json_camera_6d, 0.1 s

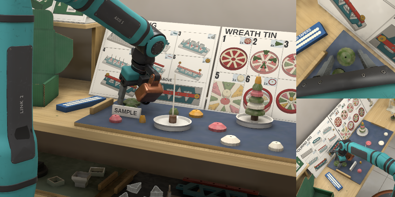R -53 3 1608, -25 80 55, 85 -10 52, 74. Camera 432, 4 -97 -25
{"arm": {"position": [-0.053, 0.003, 1.608], "rotation": [-0.469, -0.595, 0.652, 0.848, -0.097, 0.521], "gripper": 0.074}}

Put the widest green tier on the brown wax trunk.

{"arm": {"position": [-0.053, 0.003, 1.608], "rotation": [-0.469, -0.595, 0.653, 0.848, -0.097, 0.521], "gripper": 0.052}}
